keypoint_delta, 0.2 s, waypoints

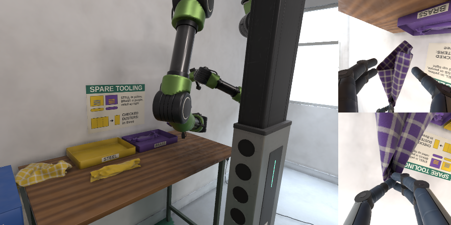R 76 59 1261, -64 28 72, -62 36 -70, 0, tips 0 -7 145, 12 3 147, -12 3 146. L 80 288 1128, 0 21 98, -100 1 0, 70, tips 0 44 145, 12 -43 146, -12 -43 146. Base. Camera 1344, 1 21 98, 100 -4 0

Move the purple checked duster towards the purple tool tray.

R500500500t500525485i500480489m500480489 L497499503517506502499495499t500494500i500505500m500505500 B500500500
